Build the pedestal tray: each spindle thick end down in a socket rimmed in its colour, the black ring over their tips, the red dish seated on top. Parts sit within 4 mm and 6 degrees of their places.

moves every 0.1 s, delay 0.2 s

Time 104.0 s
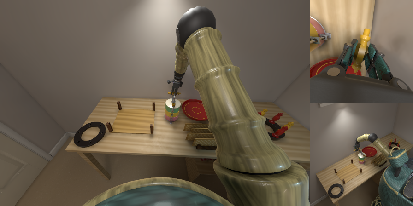C540 R553638452498598522525479594032e532507346 E492540

R561486475503493484500
R559488473503493483500
R558490470503493483500
R558492468503493482500
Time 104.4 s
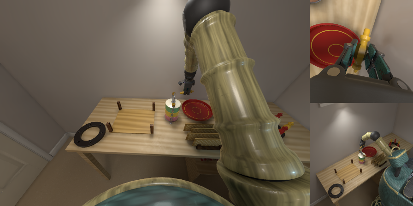C540 R579631443517594529509469595032e534499340 E492540

R557493466502493482500
R557496465502493482500
R556498464501493481500
R555499462501494481500
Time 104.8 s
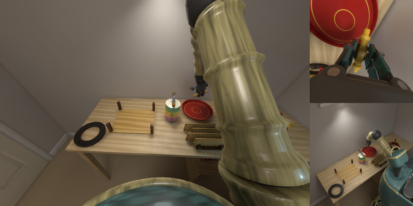C540 R604628429536586536490465593032e533495337 E492540

R554500462501495481500
R553501461500495482500
R553503460500495482500
R554505459500495482500
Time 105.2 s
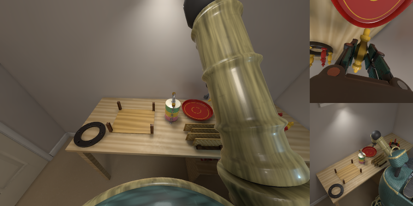C540 R628628413554573541473469591032e532498339 E492540

R553507459499496482500
R552508460499497483500e501540527
R551510461499497484500e506545529
R551512461499497484500e514548530
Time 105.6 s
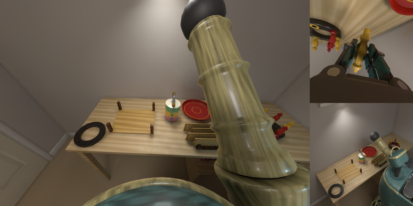C540 R651630396568558545460478589032e533510348 E492540

R552514461499498485500e522550529
R553516462499498486500e528554528
R552519465499498488500e534555525
R549520469500499489500
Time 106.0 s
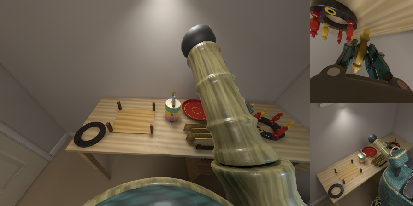C540 R673635379577543547452490587032e543530360 E492540

R543519474500500491500
R534516481499500493500
R523512487499500496500
R514508492500500497500
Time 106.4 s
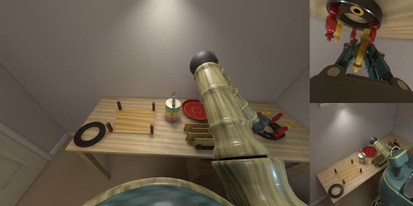C540 R693643367582532548450498587032e558549366 E492540

R506504496
hold
hold
R499499500
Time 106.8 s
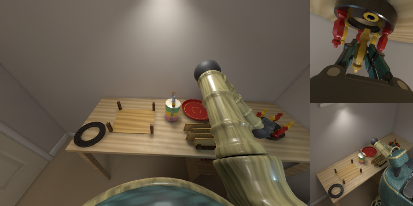C540 R699646364583529548450500586032e562554367 E492540

hold
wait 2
R499498500
hold
hold
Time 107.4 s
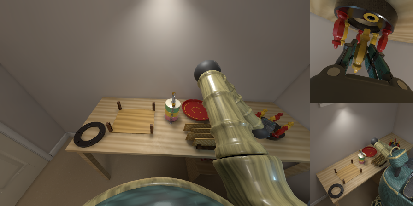C540 R699646364583529548450500586032e562554367 E492540

R500500500
hold
R499504500
R499510500501500500500e501514502
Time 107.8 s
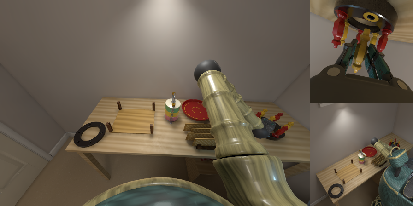C540 R699646364583529548450500587032e562554367 E492540

R499514499502500499500
R500515499
R500513500
R499512500
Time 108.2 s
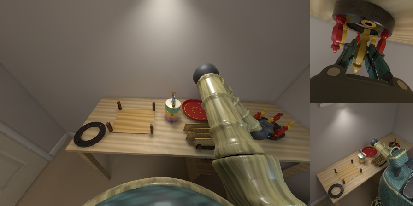C540 R699652364583528548450499587032e562560368 E492540

R499512500
R500513501
R500509500
hold
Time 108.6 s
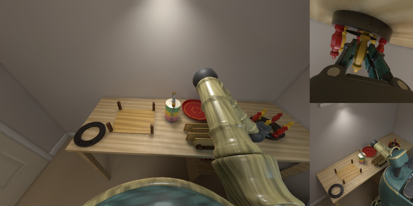C540 R699657364583528548450499587032e563565369 E492540

hold
R499501501499500501518
hold
hold
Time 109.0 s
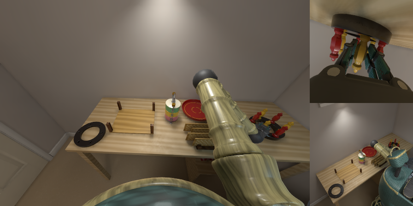C540 R699658364583527548450499587034e563565369 E492540

R500499499
R499497499
R493488496501500501500
R487477494501500502500e488478498
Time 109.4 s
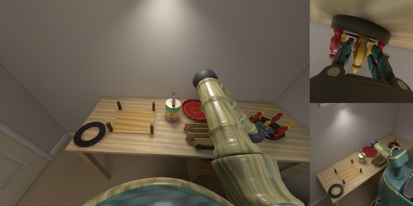C540 R699658364583528548450499587050e563565369 E492540

R484462494503500505500e484461495
R483453496505500509500e491438488
R481452500506501512500e498422479
R478455503507501514500e498417472
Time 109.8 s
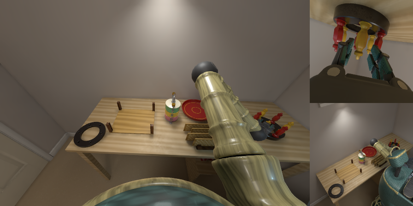C540 R693644362581532550450492586050e559548366 E492540

R475459505507502515500e499418465
R472463506507502515500e500421460
R469466508507502516500e491434461
R464467510507502518500e476446464
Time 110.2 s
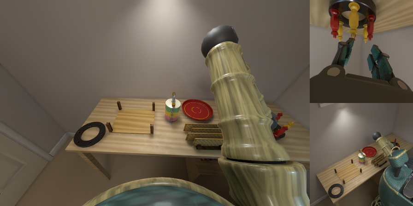C540 R682627364574543552456473586050e558514352 E492540

R458466513508503521500e467451463
R452465515509505524500e467451458
R450467515509506525525e473450452
R453472515508506523500e482454451
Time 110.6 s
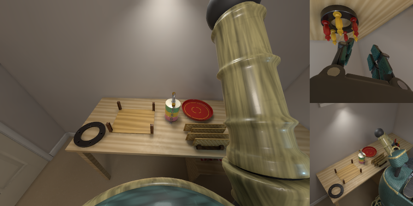C540 R664613369561557555472451583050e546492336 E492540

R457478514506505520500e493460453
R460481513505505519500e510457447
R459482513504505519500e528455438
R456481514504505519500
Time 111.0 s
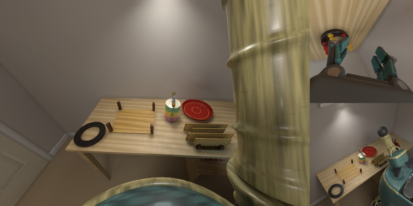C540 R645603375546568556497438578075e541474315 E492540

R452481516504505519500
R447481519504505519500
R447483519503505518500
R453487516502504514500
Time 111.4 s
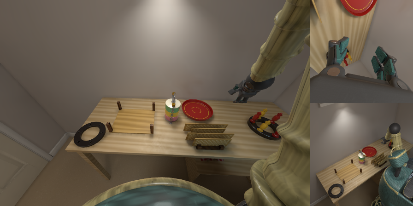C540 R625595382532576557520435574075e557459289 E492540

R463491512502503510500
R473495509501501507500
R484498506500500504500
R494500502
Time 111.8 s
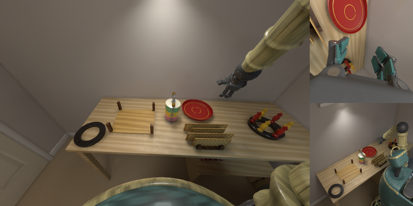C540 R609590387523578558534438571075e565456279 E492540

R498500501501500501500
hold
hold
B500500502
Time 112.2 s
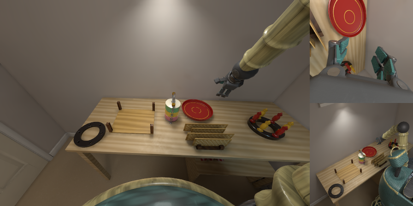C540 R607590388521578558535438570075e565456279 E492540

B499500509
B499500519
B498500530
R498500501 B498500540
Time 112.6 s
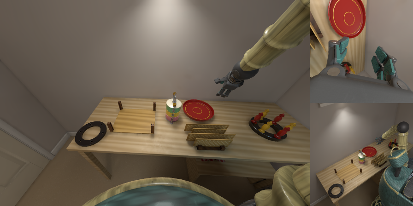C540 R607590388521578559535438570075e565456279 E492540

R498500500 B497500550
R498499500 B496500559
R498499500 B496500566
R498499500 B496500571
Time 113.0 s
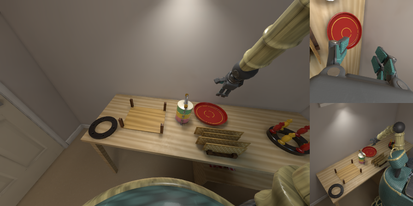C540 R607590388521578558535438570075e565456279 E492540

B495500575
B495500578
B495500580
R499499500 B495500580
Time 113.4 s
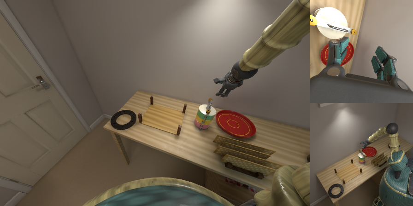C540 R606590388521578558535438570075e564456279 E492540

B495500577
B496500573
B496500568
B496500561
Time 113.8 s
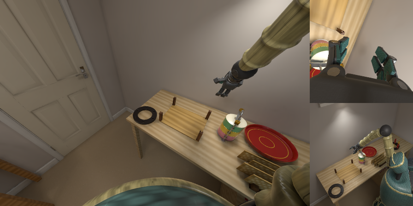C540 R606590388521578558535438570075e564456279 E492540

R500500499 B496500553
B497500544
R501499499 B498500534
R501499499 B499500523
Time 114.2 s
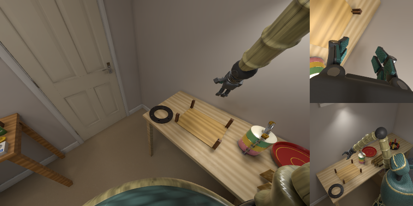C540 R607590388521578558535438570075e564456280 E492540

R501500499 B499500511
R502500498
hold
hold
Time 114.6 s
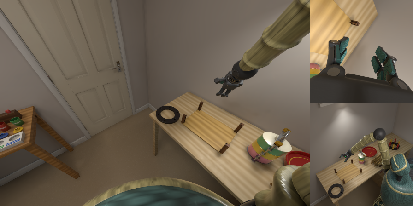C540 R607590388521578558535438570075e565456279 E492540

hold
hold
hold
R498501500
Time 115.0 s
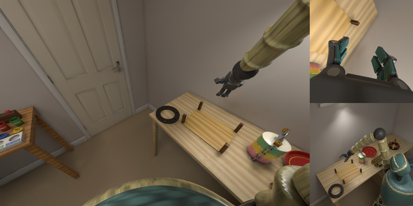C540 R607590388521578558535438570075e565456279 E492540

R491507506500500502500
R481514513500501505500
R469522521500501509500
R460529527500501513500
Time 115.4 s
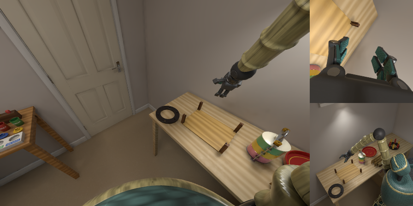C540 R603593391519579558537439570075e565457283 E492540

R457533529500502516500
R457535528500502518500
R458537527499502520500
R460540526499502522500
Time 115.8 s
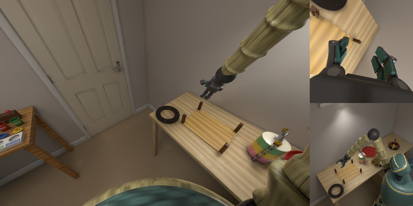C540 R586607402503582558552449569075e575464296 E492540

R463543524499502522500
R464544523498502522500
R464544523498502521500
R465545522498502520500
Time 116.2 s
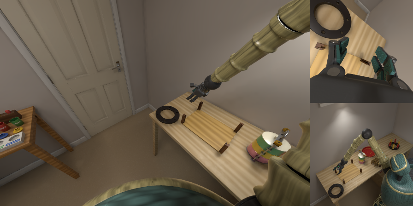C540 R569625413480581555567470568075e600482312 E492540

R467546521498501519500
R470544519498501516500
R475538516498501513500
R479531512499500509500
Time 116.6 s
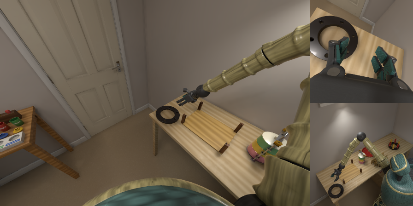C540 R555644422461575553574491567075e619509327 E492540

R486521508500500506500e513534513
R492513505500500504500
R496506502
hold
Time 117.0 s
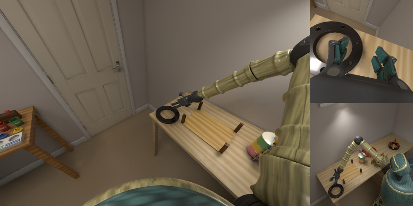C540 R549655427454572552575500566075e625524334 E492540

hold
hold
hold
hold
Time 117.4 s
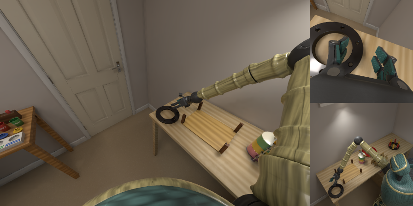C540 R549655427454572552575500566075e625525334 E492540

R499500499
hold
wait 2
R493509504
R487519509
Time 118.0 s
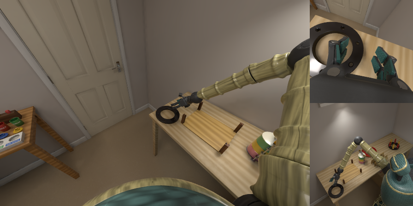C540 R548655427454572552575500566075e625525334 E492540

R488525509
R493524505
R497519501
R499513500501501500460
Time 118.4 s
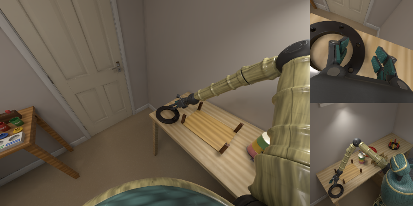C540 R545663429454572552575500566075e622532340 E492540

R499506499500500500460
R499501499500500500460
R500499499500500500460
R499500500500500500490
